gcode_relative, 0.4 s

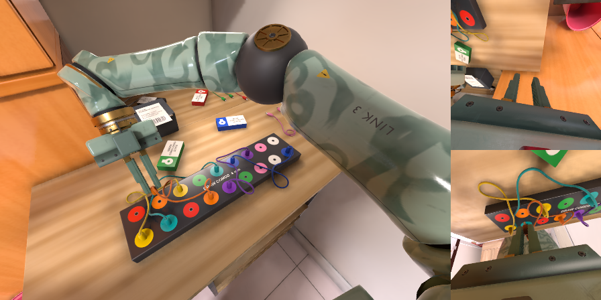R 459 50 80, -56 -16 -81, 26 -97 1, 10. L 452 273 169, 50 0 -87, 0 100 0, 26. Base. Head -20 47. Camera 232 -27 382, 64 -24 -73, -34 -94 0

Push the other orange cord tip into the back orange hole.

T1 G91 G1 X-0.3 Y0.4 Z-12.9 A-0.1 B0.9 C-0.2 S0.0
